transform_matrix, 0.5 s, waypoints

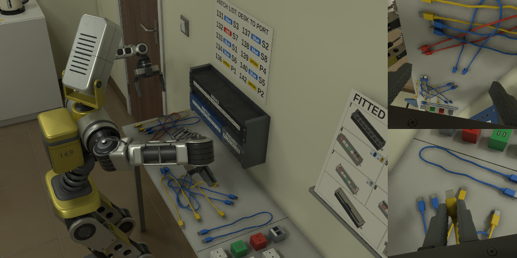R 407 -262 132, 33 -54 -77, -83 -56 3, 14. L 431 381 187, -1 -53 -85, 100 -2 0, 110. Base. Camera -209 -1341 1245, 37 73 -57, 89 -45 0
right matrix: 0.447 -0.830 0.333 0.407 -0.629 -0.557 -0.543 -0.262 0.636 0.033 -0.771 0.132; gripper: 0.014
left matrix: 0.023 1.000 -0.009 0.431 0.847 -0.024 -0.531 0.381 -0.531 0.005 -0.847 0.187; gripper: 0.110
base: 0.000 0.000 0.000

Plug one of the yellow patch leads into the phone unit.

right matrix: 0.709 -0.406 0.577 0.430 -0.305 -0.914 -0.268 -0.217 0.635 0.014 -0.772 0.206; gripper: 0.000
left matrix: 0.023 1.000 -0.008 0.431 0.847 -0.024 -0.531 0.381 -0.531 0.005 -0.847 0.187
